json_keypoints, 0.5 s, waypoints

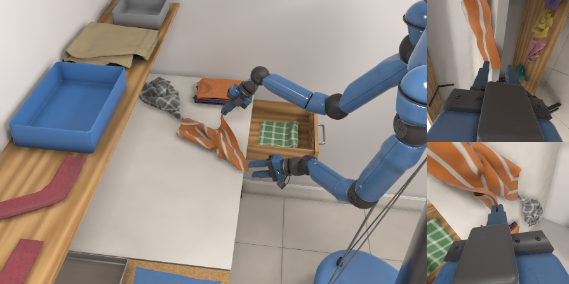R 735 -288 875, 58 10 -81, 79 14 59, 2. L 556 -98 761, 93 -3 -38, -38 1 -93, 38. Base. Camera 263 1408 2083, 23 -75 -62, -95 -31 2
{"right": {"points": [665.0, -300.9, 971.7, 726.4, -289.9, 868.6, 743.7, -286.8, 881.6]}, "left": {"points": [445.2, -94.7, 806.6, 545.4, -97.5, 734.5, 567.3, -98.0, 788.3]}, "base": [0.0, 0.0, 0.000]}

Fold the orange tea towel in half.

{"right": {"points": [665.2, -300.9, 971.6, 727.2, -289.8, 869.0, 743.1, -287.0, 880.8]}, "left": {"points": [465.2, -95.9, 812.7, 572.5, -98.9, 758.2, 580.1, -99.1, 776.8]}, "base": [0.0, -0.1, 0.000]}
